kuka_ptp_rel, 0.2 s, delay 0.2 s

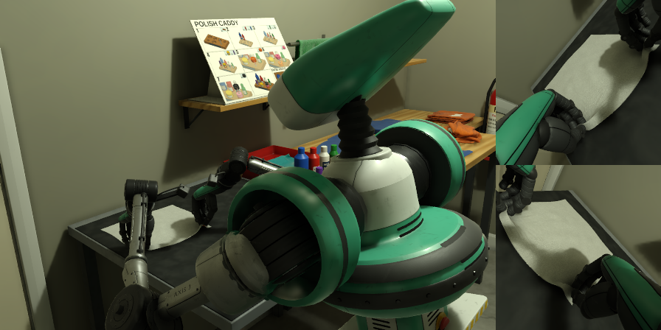R joints 61 29 -43 96 36 -78 27, 627 -105 818, 1 0 -100, 97 26 1, 0, tips 17 47 120, 21 61 125, 4 60 124, -13 56 122, -27 59 109. L joints 59 25 -38 93 37 -78 16, 634 97 819, 2 0 -100, -93 37 -2, 0, tips 17 -47 121, 22 -59 124, 4 -56 123, -12 -54 122, -28 -56 109. Torso joints 161. Base. Camera -290 663 1365, 66 -68 -30, -73 -69 -3

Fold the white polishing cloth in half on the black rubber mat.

R: PTP_REL {A1 -0.45, A2 0.43, A3 0.15, A4 1.69, A5 -0.41, A6 -0.93, A7 1.19}
R: SET_thumb({thumb_x 0.2, thumb_y 0.9, thumb_z -0.6})
R: SET_index({index_x -0.1, index_y -1.1, index_z -0.7})
R: SET_middle({middle_x -0.3, middle_y -1.3, middle_z 0.1})
R: SET_ring({ring_x 0.0, ring_y -0.9, ring_z 0.0})
L: PTP_REL {A1 -0.50, A2 0.63, A3 0.32, A4 1.69, A5 0.14, A6 -0.80, A7 0.52}
